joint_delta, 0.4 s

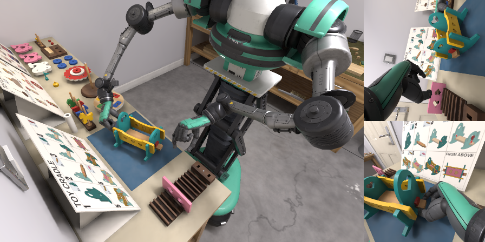R joints 56 55 -100 63 -6 41 120, 454 -256 45, -23 67 -70, 95 33 0, 11, tips 15 29 124, 16 65 125, 7 45 62, -10 43 56, -22 42 51. L joints 78 32 -129 126 -14 -83 77, 372 48 143, 59 26 -76, -67 69 -28, 23, tips 15 -20 124, 16 -74 125, 6 -44 75, -10 -40 66, -21 -39 60. Torso joints 389. Base. Camera 721 341 747, -52 -46 -72, -71 71 6

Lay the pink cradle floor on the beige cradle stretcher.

R500500500500500500500489t501511497i501490498m500500500r500499500l501500500 L494604450468329667414501t500500500i500500500m500500500r500500499l500499500 B500500500
